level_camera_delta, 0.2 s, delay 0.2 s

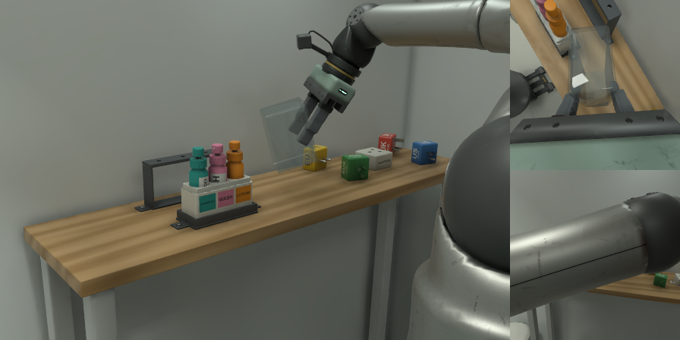R 87 216 1000, -50 86 2, -22 -14 97, 47. Camera 343, 0 28 96, 100 -1 0

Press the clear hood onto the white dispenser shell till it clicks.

R455446469525491457491
